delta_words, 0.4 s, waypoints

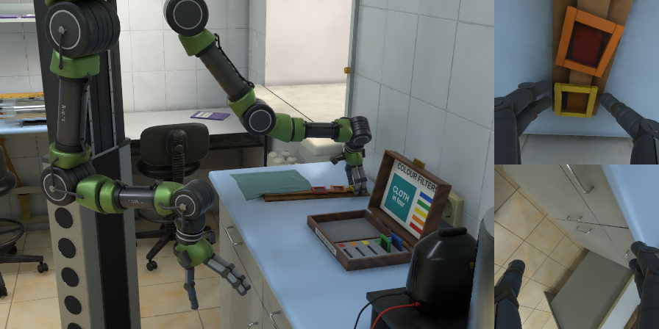R -61 718 1132, 48 85 -21, 78 -52 -34, 126, tips 0 -75 146, 12 74 147, -12 74 147. L 382 733 1854, 14 99 3, -20 0 98, 59, tips 0 38 145, 12 -38 147, -12 -38 147. Base. Camera 759, 0 33 94, 100 -1 0

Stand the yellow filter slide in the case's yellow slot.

R left 1i500500500m500500500 L down 1 tipaway 0 close 10t500493500i500507500m500507500 B500500500
